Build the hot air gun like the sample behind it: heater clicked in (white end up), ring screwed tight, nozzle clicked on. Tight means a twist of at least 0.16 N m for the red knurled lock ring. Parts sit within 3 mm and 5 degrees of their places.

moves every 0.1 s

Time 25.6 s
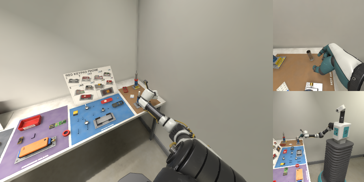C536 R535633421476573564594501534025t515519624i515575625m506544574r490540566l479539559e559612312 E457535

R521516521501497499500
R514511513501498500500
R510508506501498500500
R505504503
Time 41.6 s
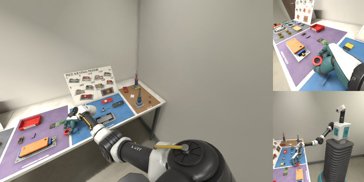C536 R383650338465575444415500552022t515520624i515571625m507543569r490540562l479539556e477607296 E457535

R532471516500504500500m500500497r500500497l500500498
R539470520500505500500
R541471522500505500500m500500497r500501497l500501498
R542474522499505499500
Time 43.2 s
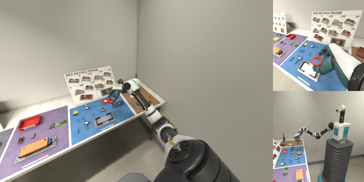C536 R456613380449575458436500577023t516520624i516571625m507545563r490542556l478542551e540609321 E457535

R545485524500506500500
R546485525500505500500
R547486525500505500500
R547488525500506500500
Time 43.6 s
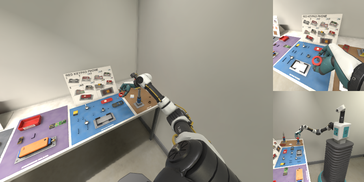C536 R472608390446575461441500581023t516520624i516571625m507545563r490542556l478542551e559596326 E457535

R547489525500506500500
R546490524500505500500
R547492525501505500500
R547494525501506500500
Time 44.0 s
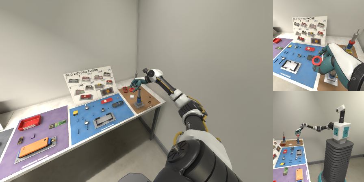C536 R495604403443575466449500586023t516520624i516571625m507545563r490542556l478542551e570583326 E457535

R546495524500506500500
R541497521500505500500
R532499516500504500500
R523500511
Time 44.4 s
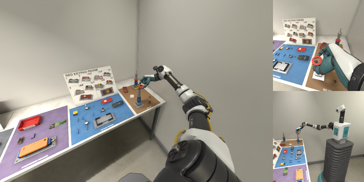C536 R512603413440574471456500590023t516520624i516571625m507545563r490542556l478542551e572578327 E457535

R515500507500502500500
R507500503
R503499500
R500498498
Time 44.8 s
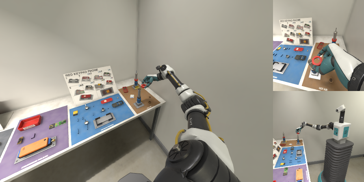C536 R517604416439574472458500591023t516520624i516571625m507545563r490542556l478542551e571578328 E457535

hold
hold
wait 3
R496498496501500499500
R492498495
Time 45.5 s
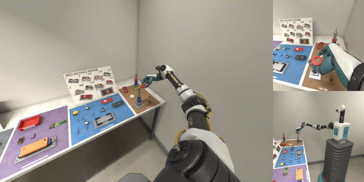C536 R516604415440575472458500591023t516520624i516571625m507545563r490542556l478542551e571577328 E457535

R488498493501500499500
R484499491
R484500491501500499500
R487501492
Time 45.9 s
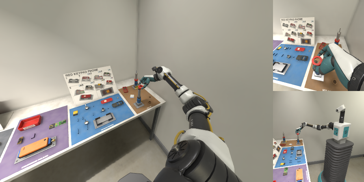C536 R510604413441576473457499590023t516520624i516571625m507545563r490542556l478542551e573578327 E457535

R491501495
R495502497
R498502498
R499503498500500499500
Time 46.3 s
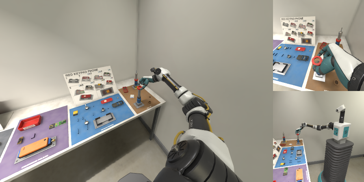C536 R508606412441576473457499590023t516520624i516571625m507545563r490542556l478542551e572580326 E457535

R499504498
R499505498
R500506498
R500506498
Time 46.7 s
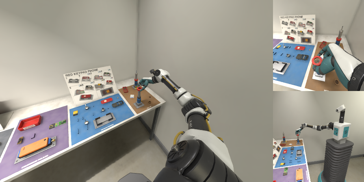C536 R508609412442577473457500590023t516520624i516571625m507545563r490542556l478542551e572581326 E457535

R500507498
R500507498
hold
R500500498
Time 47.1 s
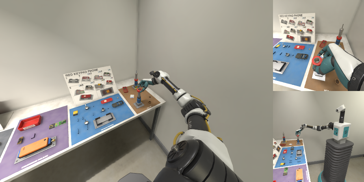C536 R508612412442577473457500591023t516520624i516571625m507545563r490542556l478542551e572582326 E457535

hold
hold
R500507499
R500516499
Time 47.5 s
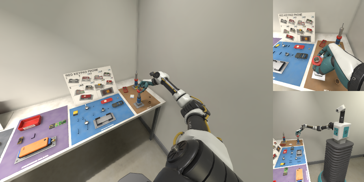C536 R508615412442577473457500590023t516520624i516571625m507545563r490542556l478542551e571583326 E457535

R500522498
R500523498
R500521498
R500515498
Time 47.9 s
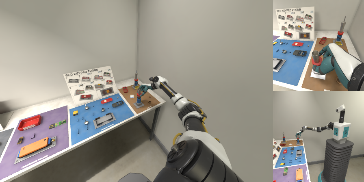C536 R508623412442576473457500590023t516520624i516571625m507545563r490542556l478542551e569588325 E457535

R500511498
R500507498
R500503499
R501500499501502500500
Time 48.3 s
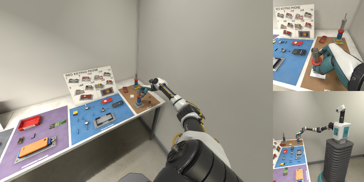C536 R508628412441577473458499591023t517520624i516570625m507545563r490542556l478542551e568590325 E457535

R501499498501508500500
R502499498500515499500
R502499497500518499500
R501499497500520500500t499522495
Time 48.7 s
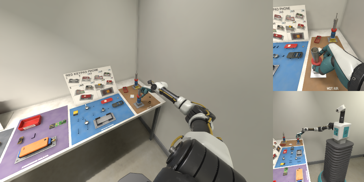C536 R509628412438577486478499597023t518520624i516570625m507545563r490542556l478542551e576587321 E457535

R501499497500520500500
R500499496500520500500
R500499496500521500500
R500499496500522501500
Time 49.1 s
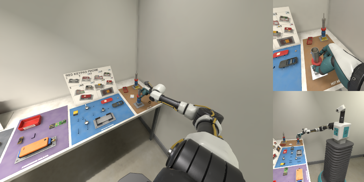C536 R509628412436577503504499600023t517520624i516570625m507545563r490542556l478542551e582585316 E457535

R499499496500523501500
R499499496501524500500
R499499496501529500500
R499499495501537500500
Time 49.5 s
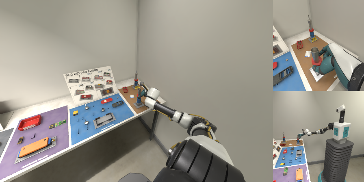C536 R508628411441577526539499592023t516520624i516570625m507545563r490542556l478542551e578598312 E457535

R498499495500543500500
R497499496500544500500
R496499496500545500500
R496499496500545500500
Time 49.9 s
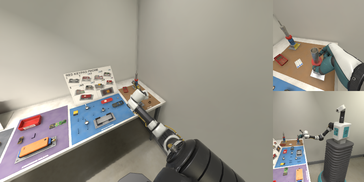C536 R509628411472576558590500544023t516519624i516569625m507545563r490542556l478542551e545620308 E457535

R495500497500545500500i502482495
R494500497500544499500
R494499498500541499500
R495499499500535500500
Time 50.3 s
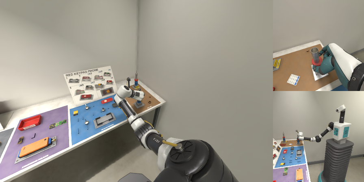C536 R508628411511576564599499484023t516520624i516570625m507545563r490542556l478542551e514616314 E457535

R496499499500531500500
R497499500500528500500
R497499500500524500500
R498499500500519500500
